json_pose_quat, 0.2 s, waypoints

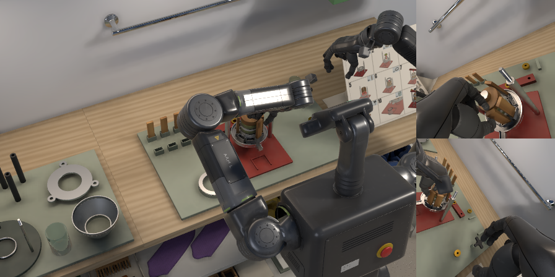R 460 -260 283, 0 0 -100, 87 50 0, 43, tips 15 18 124, 23 76 125, 6 76 125, -9 40 66, -21 39 59. L 477 -15 169, 8 3 -100, -90 -44 -8, 8, tips 15 -30 125, 15 -64 125, 6 -43 74, -9 -40 66, -21 -39 59. Base. Camera -571 635 1434, 61 -28 -74, -42 -91 -1
{"right": {"position": [0.460, -0.260, 0.283], "rotation": [0.000, 0.499, 0.866, 0.001], "gripper": 0.043, "thumb": [0.015, 0.018, 0.124], "index": [0.023, 0.076, 0.125], "middle": [0.006, 0.076, 0.125], "ring": [-0.009, 0.040, 0.066], "little": [-0.021, 0.039, 0.059]}, "left": {"position": [0.477, -0.015, 0.169], "rotation": [0.035, -0.847, 0.530, -0.023], "gripper": 0.008, "thumb": [0.015, -0.030, 0.125], "index": [0.015, -0.064, 0.125], "middle": [0.006, -0.043, 0.074], "ring": [-0.009, -0.040, 0.066], "little": [-0.021, -0.039, 0.059]}, "base": [0.000, 0.000, 0.000]}

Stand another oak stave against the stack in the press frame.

{"right": {"position": [0.461, -0.260, 0.283], "little": [-0.022, 0.039, 0.060]}, "left": {"position": [0.477, -0.015, 0.173], "middle": [0.006, -0.043, 0.073], "ring": [-0.010, -0.040, 0.066]}}
